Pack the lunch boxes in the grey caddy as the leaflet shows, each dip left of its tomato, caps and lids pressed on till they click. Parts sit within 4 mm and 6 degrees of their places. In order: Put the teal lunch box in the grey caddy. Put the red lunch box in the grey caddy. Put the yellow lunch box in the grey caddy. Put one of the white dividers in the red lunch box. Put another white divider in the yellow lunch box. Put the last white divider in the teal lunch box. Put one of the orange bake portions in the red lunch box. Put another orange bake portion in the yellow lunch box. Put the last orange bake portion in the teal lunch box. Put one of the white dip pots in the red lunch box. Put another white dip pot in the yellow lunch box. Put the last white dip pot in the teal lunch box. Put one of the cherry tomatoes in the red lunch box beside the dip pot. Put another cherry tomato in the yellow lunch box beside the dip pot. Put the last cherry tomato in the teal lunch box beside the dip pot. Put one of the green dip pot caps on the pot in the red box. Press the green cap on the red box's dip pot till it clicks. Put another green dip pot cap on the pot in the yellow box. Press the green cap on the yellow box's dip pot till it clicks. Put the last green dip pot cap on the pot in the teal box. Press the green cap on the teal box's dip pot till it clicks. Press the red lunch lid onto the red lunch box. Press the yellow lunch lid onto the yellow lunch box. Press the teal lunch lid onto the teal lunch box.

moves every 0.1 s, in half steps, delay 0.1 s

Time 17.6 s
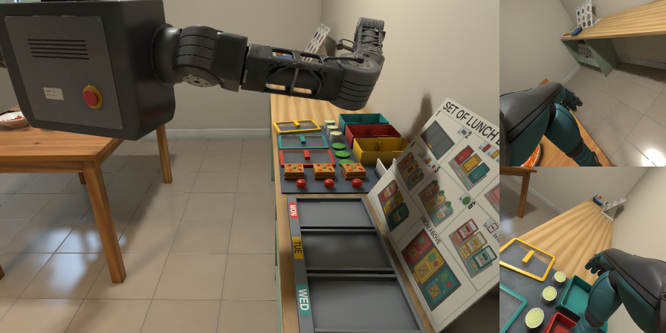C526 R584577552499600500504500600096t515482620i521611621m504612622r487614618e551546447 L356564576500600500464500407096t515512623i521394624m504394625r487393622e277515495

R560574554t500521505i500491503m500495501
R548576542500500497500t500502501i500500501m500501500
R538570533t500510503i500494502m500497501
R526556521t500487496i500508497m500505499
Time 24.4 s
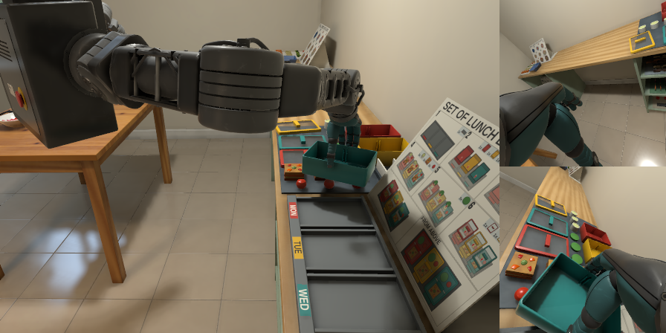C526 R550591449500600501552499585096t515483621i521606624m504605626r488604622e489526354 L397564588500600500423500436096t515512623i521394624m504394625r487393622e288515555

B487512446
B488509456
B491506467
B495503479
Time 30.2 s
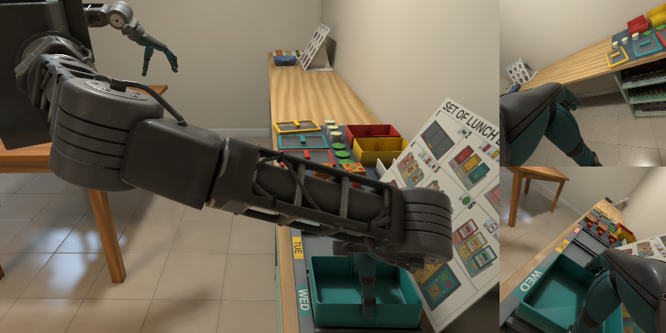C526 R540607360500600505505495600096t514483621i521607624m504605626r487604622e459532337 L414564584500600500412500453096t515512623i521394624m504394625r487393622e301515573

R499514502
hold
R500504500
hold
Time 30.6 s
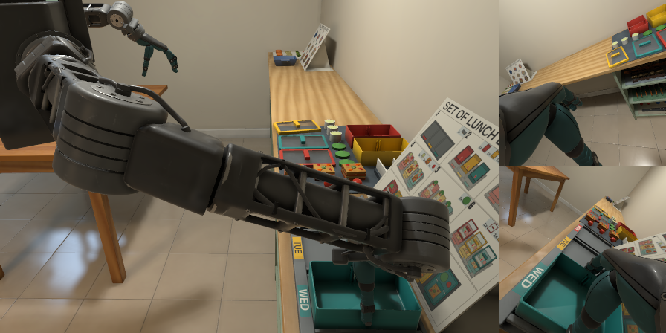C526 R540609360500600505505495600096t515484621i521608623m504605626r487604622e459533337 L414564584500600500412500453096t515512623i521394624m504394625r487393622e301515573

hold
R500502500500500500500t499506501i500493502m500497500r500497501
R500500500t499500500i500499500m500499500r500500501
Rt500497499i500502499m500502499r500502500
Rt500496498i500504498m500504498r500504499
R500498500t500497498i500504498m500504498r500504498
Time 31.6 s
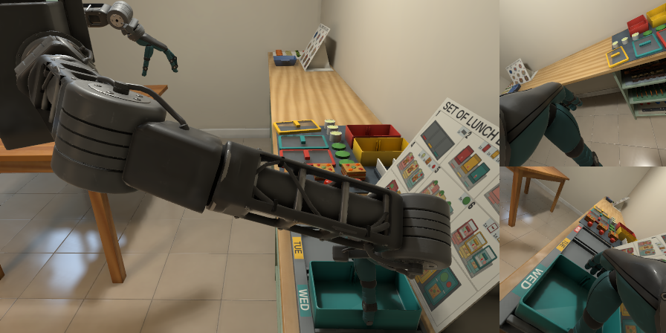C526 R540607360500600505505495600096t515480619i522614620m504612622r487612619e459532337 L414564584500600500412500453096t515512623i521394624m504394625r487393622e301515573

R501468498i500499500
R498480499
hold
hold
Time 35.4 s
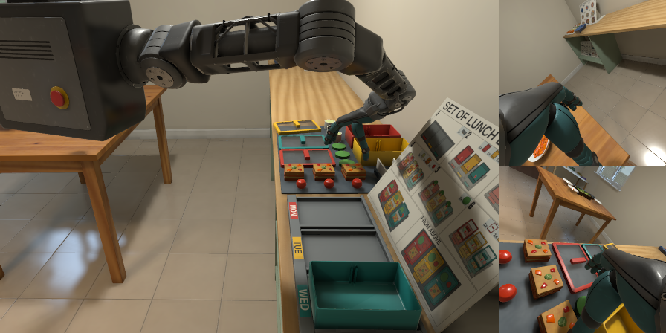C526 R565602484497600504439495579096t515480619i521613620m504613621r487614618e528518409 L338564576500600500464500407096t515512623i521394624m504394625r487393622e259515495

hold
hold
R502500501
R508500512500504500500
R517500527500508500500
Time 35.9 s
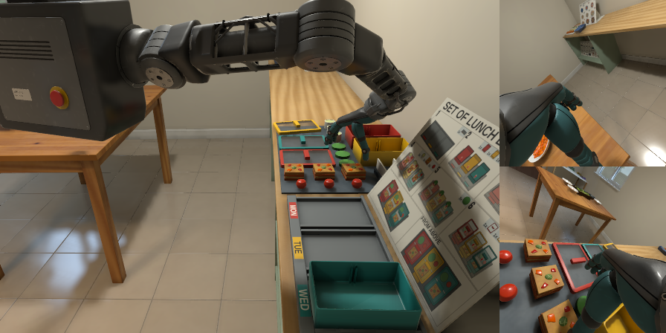C526 R565602484497600504439495579096t515480619i521613620m504613621r487614618e528518408 L338564576500600500464500407096t515512623i521394624m504394625r487393622e259515495

R527500543498514499500
R536500555498520499500
R544500567498526499500
R549500576498530499500
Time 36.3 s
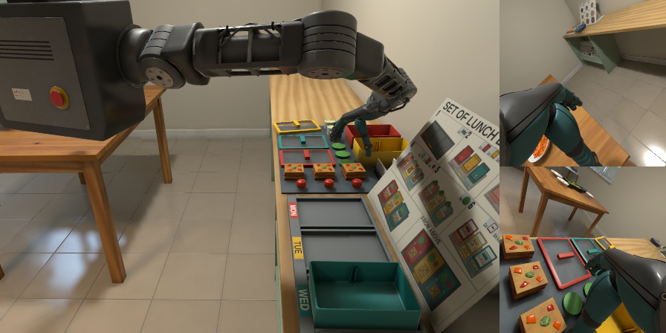C526 R571602492497600504447495585096t515480619i521613620m504613621r487614618e531523412 L338564576500600500464500407096t515512623i521394624m504394625r487393622e259515495

R551500580500532497500
R553500581500534497500
R553498581500534497500
R551498580498534496500
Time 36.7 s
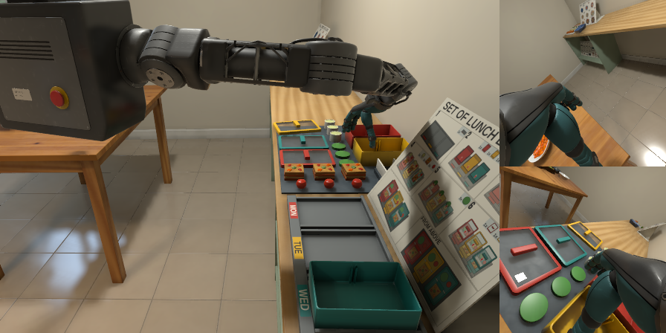C526 R580602506498600503465496594096t515480619i521613620m504613621r487614618e534535423 L338564576500600500464500407096t515512623i521394624m504394625r487393622e259515495

R551498580498532496500
R551498577500530497500
R544498569500526497500
R539498557500522497500
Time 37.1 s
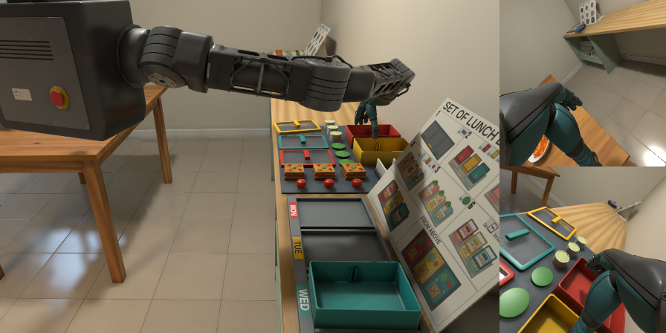C526 R593602525499600502492497600096t515480619i521613620m504613621r487614618e535545439 L338564576500600500464500407096t515512623i521394624m504394625r487393622e259515495

R530498542500514497500
R522498530498508499500
R510500516498504499500
hold
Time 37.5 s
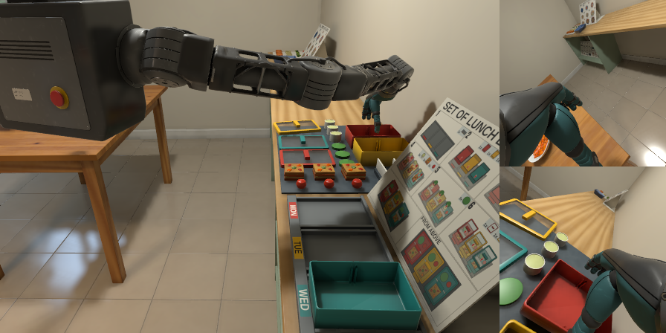C526 R599602535499600502504498600096t515480619i521613620m504613621r487614618e533547453 L338564576500600500464500407096t515512623i521394624m504394625r487393622e259515495

hold
hold
R502510504
R502520510500502500500
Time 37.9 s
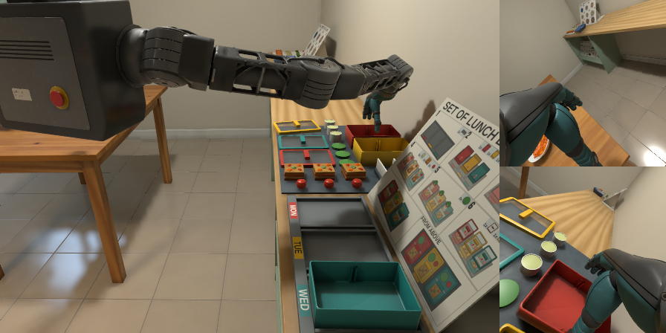C526 R600602535500600502504498600096t515480619i521613620m504613621r487614618e533547454 L338564576500600500464500407096t515512623i521394624m504394625r487393622e259515495

R501526508
R500526503
R501524498
R500518500
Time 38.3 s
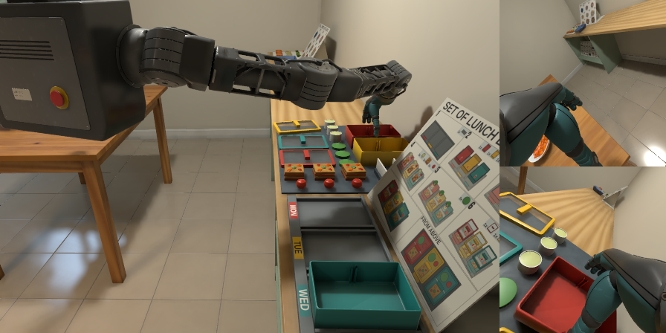C526 R600607536500600502505498600096t515480619i521613620m504613621r487614618e532549457 L338564576500600500464500407096t515512623i521394624m504394625r487393622e259515495

hold
R500502500
hold
hold
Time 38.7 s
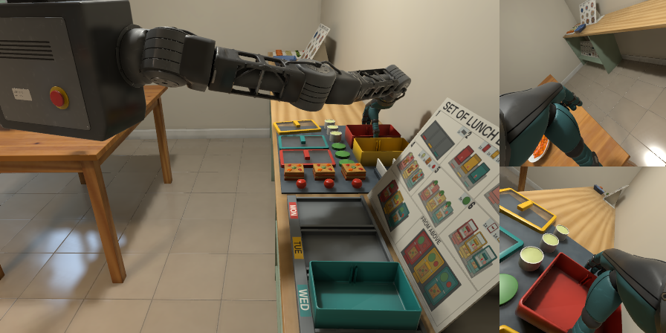C526 R600609536500600502505498600096t515480619i521613620m504613621r487614618e532550458 L338564576500600500464500407096t515512623i521394624m504394625r487393622e259515495

Rt500505503i500495503m500495503r500495503
hold
Rt500504502i500494503m500495503r500494503
Rt500499499i500498501m500495502r500494501
Rm500495501r500494501
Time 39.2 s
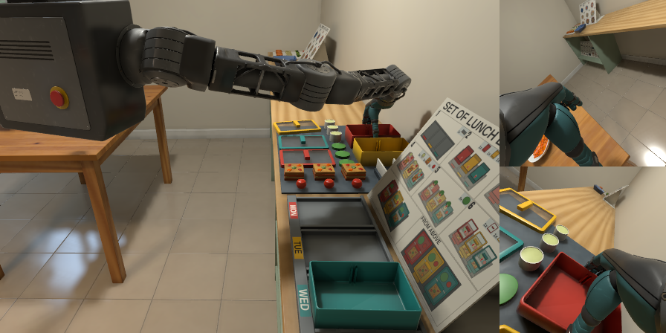C526 R600609536500600502505498600096t515483621i522609623m504608624r487608621e532550458 L338564576500600500464500407096t515512623i521394624m504394625r487393622e259515495

Rm500495500r500494500
Rt500502500m500501500r500499500
Rt499509503i499496501m500500501r500499500
Rt499516505i499492503m500497501r500498501
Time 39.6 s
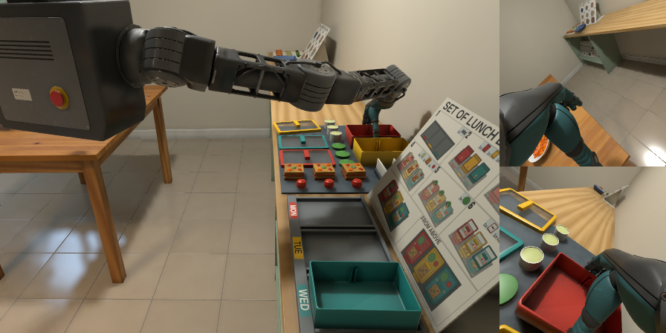C526 R600609536500600502505498600096t516481619i521608623m504604625r487603621e532550458 L338564576500600500464500407096t515512623i521394624m504394625r487393622e259515495

Rt499519505i499490503m500494501r500496501
R500496500t500517504
R500484500i500489503
R499466502t498515503r501495501
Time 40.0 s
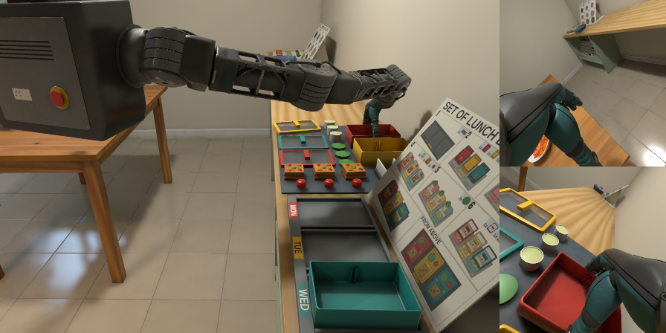C526 R600609536500600501505499600096t516485621i521608623m504606626r487605621e532550458 L338564576500600500464500407096t515512623i521394624m504394625r487393622e259515495

R502444501m500493501
R498432496e511472473
R483444473501500498500e517472429
R462466449e514472388
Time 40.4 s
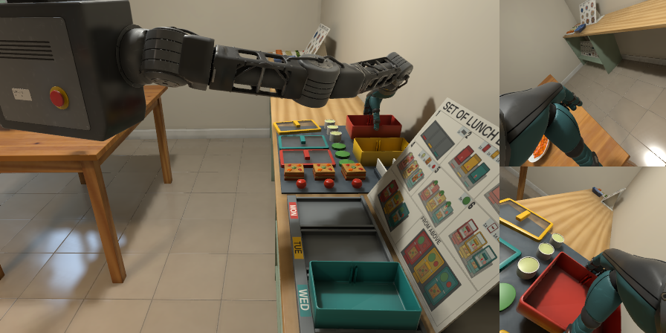C526 R600598536500600502505498600096t517485621i521608623m504606626r487605621e533546454 L338564576500600500464500407096t515512623i521394624m504394625r487393622e259515495

R444486426t496514503
R435496419
R433500415
R433502415500500503500
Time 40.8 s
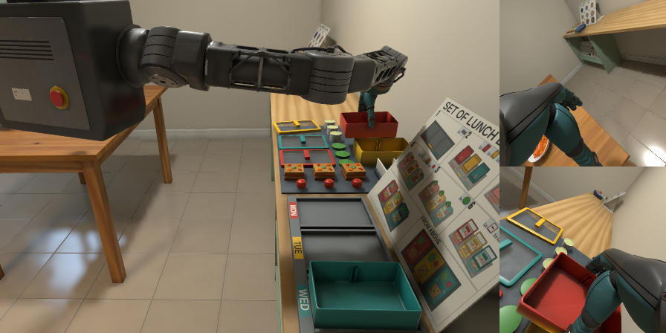C526 R589593523502600502505498600096t515485621i521607623m504606626r487605621e535538428 L338564576500600500464500407096t515512623i521394624m504394625r487393622e259515495

R435502411
R437500410
R439500410e457428426
R442500409
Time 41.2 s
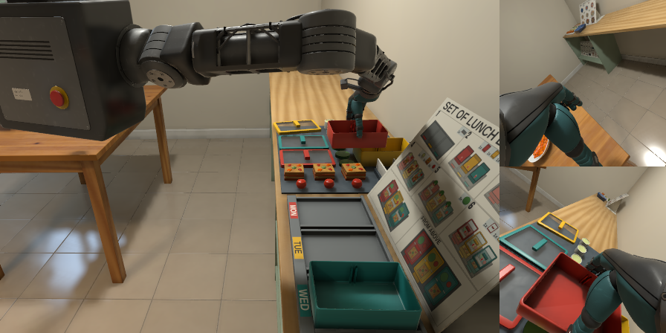C526 R575594504501600502505498600096t515484621i521607623m504605626r487605621e528519409 L338564576500600500464500407096t515512623i521394624m504394625r487393622e259515495

R445500409
R448500406
R452500404
R454500404t499514503r500494502
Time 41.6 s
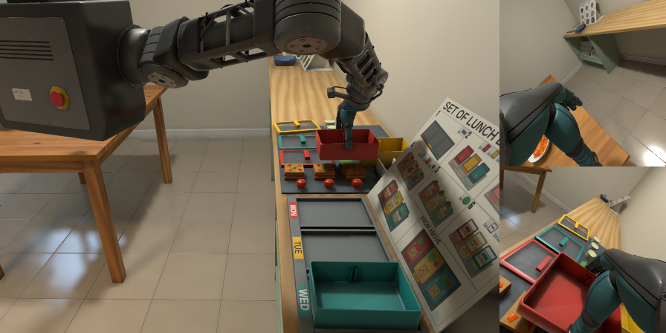C526 R563594484501600502505498600096t515484621i521607623m504606626r487605621e517507394 L338564576500600500464500407096t515512623i521394624m504394625r487393622e259515495

R457500403
R461500402
R467500398
R469500398r501495501e425494452
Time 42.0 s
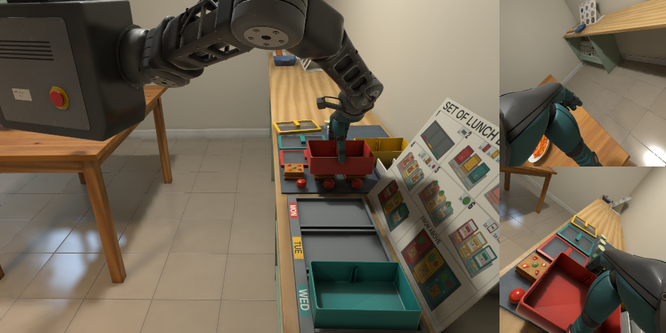C526 R553594463501600502505498600096t515484621i521607623m504605626r487605622e502503380 L338564576500600500464500407096t515512623i521394624m504394625r487393622e259515495

R471506399
R474514402
R477526414
R483536429e469506485
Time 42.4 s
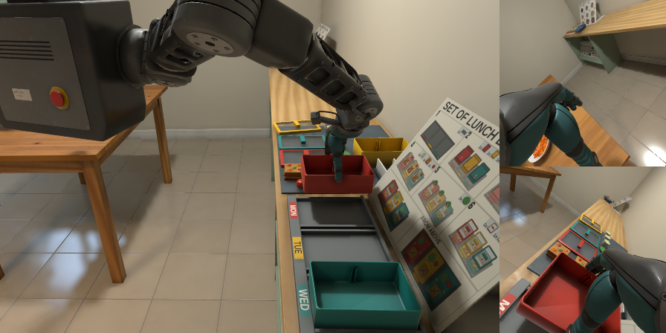C526 R547596441501600502505498600096t515484621i521607623m504606626r487605622e486504370 L338564576500600500464500407096t515512623i521394624m504394625r487393622e259515495

R489536453i501489503r500495501e493504497
R494532472e501508498
R497522487e501506498
hold
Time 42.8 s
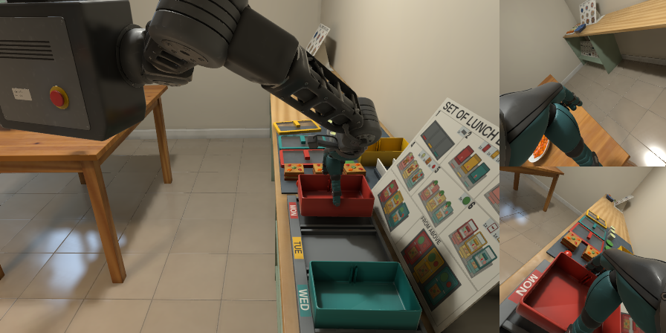C526 R544603430501600502505498600096t515484621i521607623m504606626r487605622e481506368 L338564576500600500464500407096t515512623i521394624m504394625r487393622e259515495

hold
Rt498513502
hold
R501502498
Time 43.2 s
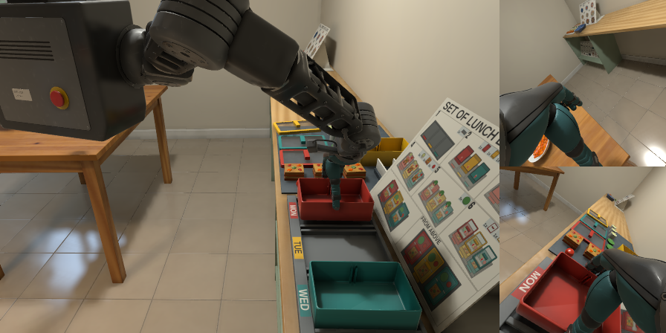C526 R544605430501600501505499600096t515485621i522607623m504606626r487605621e481507368 L338564576500600500464500407096t515512623i521394624m504394625r487393622e259515495

R501506498498500499500
R500514497
R498522499
R500524500
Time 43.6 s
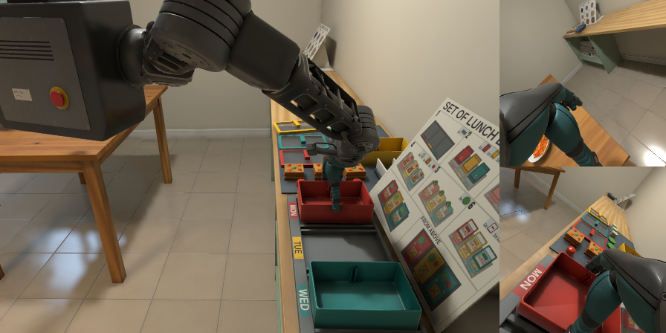C526 R544607429502600501505499600096t516485621i522607623m504606626r487605621e482507368 L338564576500600500464500407096t515512623i521394624m504394625r487393622e259515495

R500520500t498511503i500488504r500494502
R500512500
hold
Rm500495500r500497501
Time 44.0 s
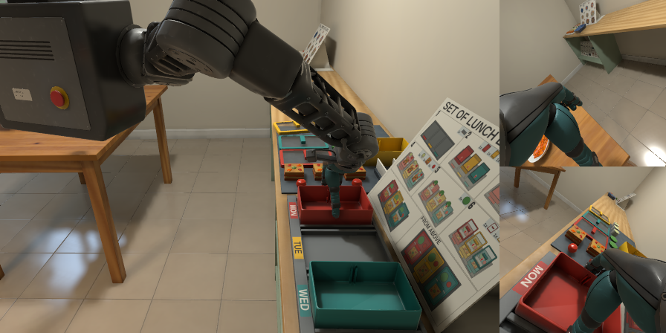C526 R544610429502600501505499600096t515483621i522607624m504605626r487604622e483509368 L338564576500600500464500407096t515512623i521394624m504394625r487393622e259515495

hold
R500508497t498512503i500490503
R500506500t499505501i500495501m500498500r500499500
R500500500t500499500i500500499m500500501r500501500
R500498500t500497498i500502498m500502499r500502499
Rt500495497i500505498m500504498r500504498
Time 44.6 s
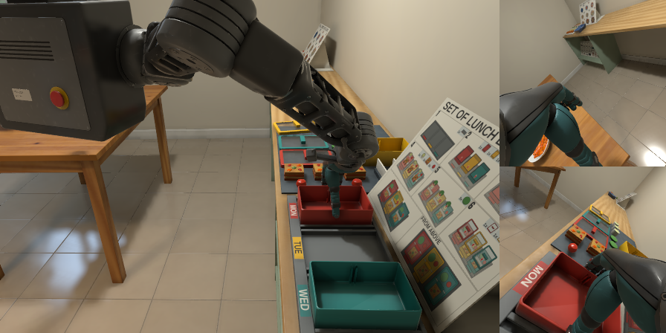C526 R544609429502600500505500600096t516481620i522607623m504606626r487606622e483509368 L338564576500600500464500407096t515512623i521394624m504394625r487393622e259515495

hold
R500498500t500499499i500503498m500505497r500506497
R500488500t500502501m500504498
R500472503
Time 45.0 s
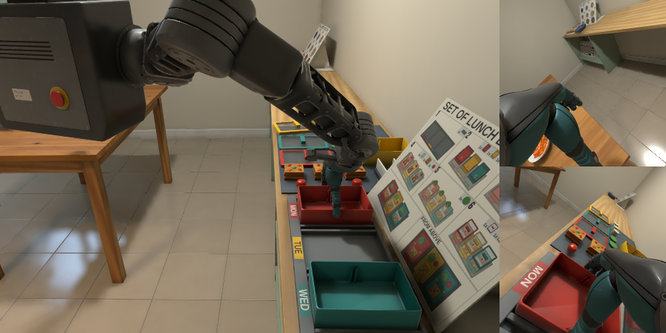C526 R544609429502600501505499600096t516479618i522612621m504611622r487611619e483509368 L338564576500600500464500407096t515512623i521394624m504394625r487393622e259515495

R513466519i499501500
R530470540
R548480565r500501500e559492529
R559490579e578500540
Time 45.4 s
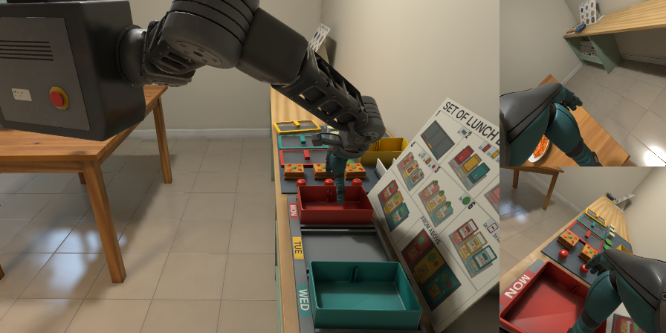C526 R548602435502600501505499600096t516480619i521613620m504613622r487613618e485507369 L338564576500600500464500407096t515512623i521394624m504394625r487393622e259515495

R565498589e584512545
R566502590500500500500e584516552
R565502591
R566500590
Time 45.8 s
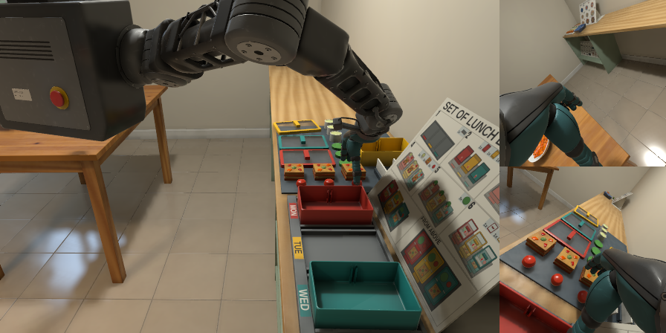C526 R562602454501600501505499600096t516480619i521613620m504613622r487614618e503508379 L338564576500600500464500407096t515512623i521394624m504394625r487393622e259515495

R566500590
R565502589
R566502590
R566500590500500500500
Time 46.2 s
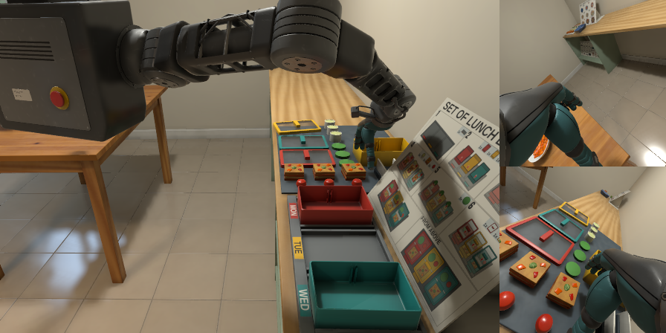C526 R576602473500600501505499600096t516480619i521613620m504613622r487614618e518515392 L338564576500600500464500407096t515512623i521394624m504394625r487393622e259515495

R566500590
R565500589
R558500581501500498500
R551500570
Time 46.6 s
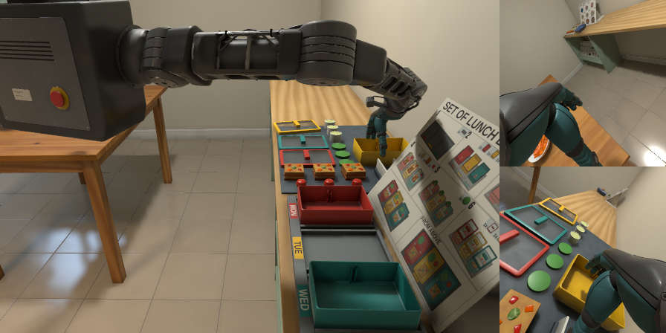C526 R591602493500600501505499600096t516480619i521613620m504613622r487614618e529525409 L338564576500600500464500407096t515512623i521394624m504394625r487393622e259515495

R540500553
R528500538
R516500521
R507500508
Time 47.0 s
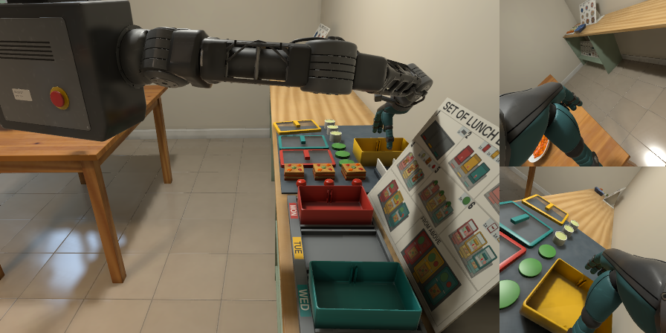C526 R598602503500600502505498600096t516480619i521613620m504613622r487614618e534533422 L338564576500600500464500407096t515512623i521394624m504394625r487393622e259515495

hold
R500500500
hold
R499508502
R499516502
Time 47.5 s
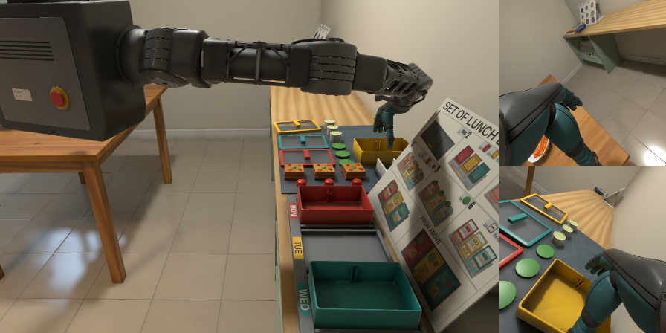C526 R599602504500600502505498600096t516480619i521613620m504613622r487614618e534534423 L338564576500600500464500407096t515512623i521394624m504394625r487393622e259515495

R497524500
R497526500
R500524500
R500520500
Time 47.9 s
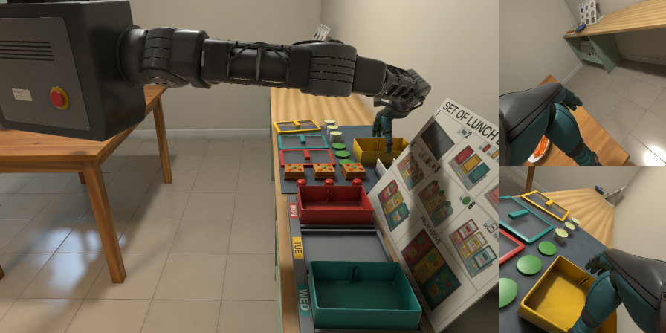C526 R598606504500600502505498600096t516480619i521613620m504613622r487614618e534535424 L338564576500600500464500407096t515512623i521394624m504394625r487393622e259515495

R500512500
hold
hold
Rt499502501i500496502m500497501r500496502
Rt499506503i500494503m500495503r500493503
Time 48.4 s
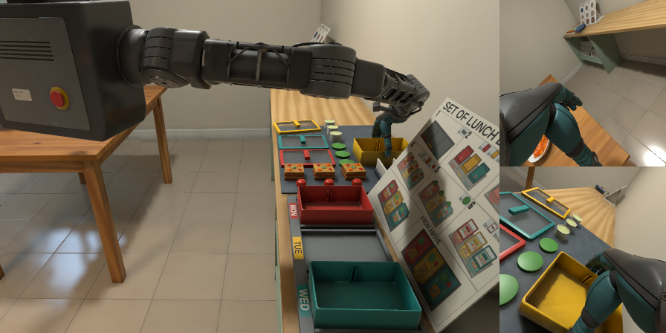C526 R599609504500600502505498600096t516480619i521613620m504613622r487614618e534536425 L338564576500600500464500407096t515512623i521394624m504394625r487393622e259515495

Ri500494503m500495503
Rt500505503i500495503m500495503r500494502
Rt500500499i501500500m500495501r500496501
Rt500502500i500498500m500499500r500501500
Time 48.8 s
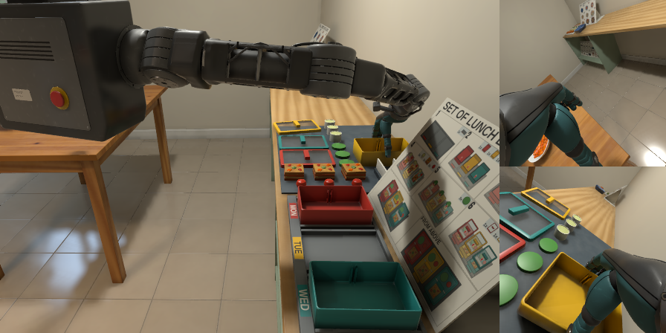C526 R599609504500600502505498600096t515483621i521609623m504608625r487607621e534536425 L338564576500600500464500407096t515512623i521394624m504394625r487393622e259515495

Rt500511504i500495502m500498500r500499500
Rt500518506i499492503m500497501r500498501
Rt500522506i500489504m500494501r500496501
R500494500
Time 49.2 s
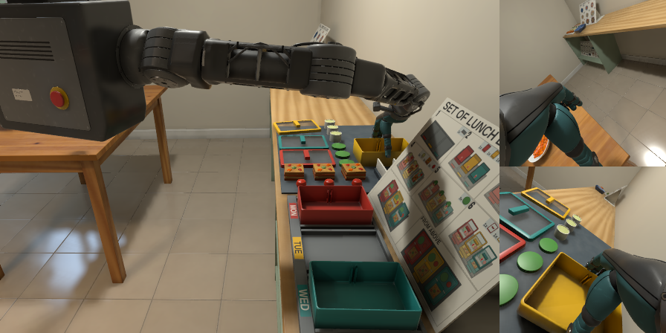C526 R599609504500600502505498600096t515483621i521609623m504607625r487607621e534536425 L338564576500600500464500407096t515512623i521394624m504394625r487393622e259515495

R499480502t500521505
R496462499
R491446495
R471442484
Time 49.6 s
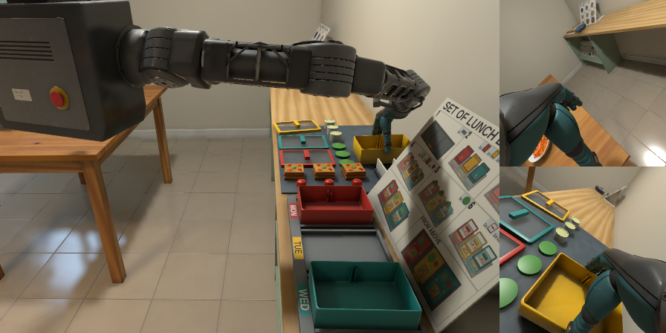C526 R598605504500600501505499600096t516485622i521609623m504607625r487607621e534535423 L338564576500600500464500407096t515512623i521394624m504394625r487393622e259515495

R446446474
R425462465
R413476461t498520504r501496501
R409486460
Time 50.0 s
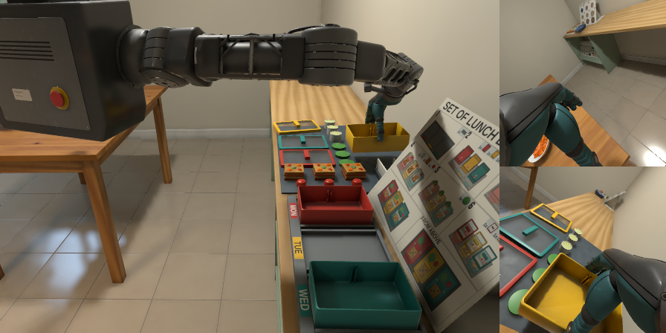C526 R588594499501600501505499600096t516485622i521609623m504607625r487607621e530526410 L338564576500600500464500407096t515512623i521394624m504394625r487393622e259515495

R408492458
R409496460
R412498462
R421500467
